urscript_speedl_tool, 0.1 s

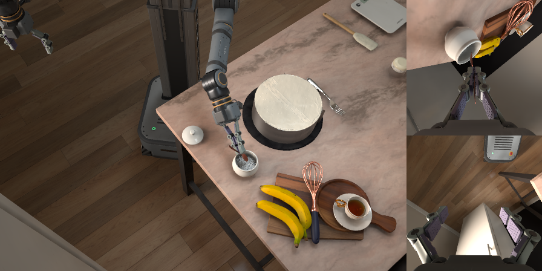R -545 943 813, 0 100 0, 99 0 -14, 106. L 106 1129 556, 35 51 -79, 78 -62 -6, 2. Camera 1245, -1 88 47, 100 1 0

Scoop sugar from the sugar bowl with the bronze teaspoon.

speedl(in_tool([0.000, 0.000, 0.000, 0.00, 0.00, 0.00]), a=5) # right
rq_move(0) # right
speedl(in_tool([0.046, 0.002, 0.043, 0.27, -0.05, -0.37]), a=5) # left
rq_move(249) # left
